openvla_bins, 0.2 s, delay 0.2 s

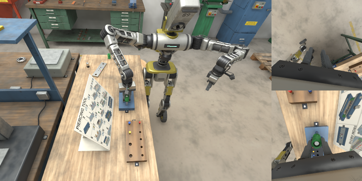R -64 42 1038, -6 68 73, -97 14 -20, 30. L 500 -22 989, -5 69 73, -67 52 -53, 29. Base. Camera 921, 5 -68 -73

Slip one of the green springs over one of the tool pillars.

127 138 138 128 128 128 47 128 128 128 128 128 128 66 128 128 128
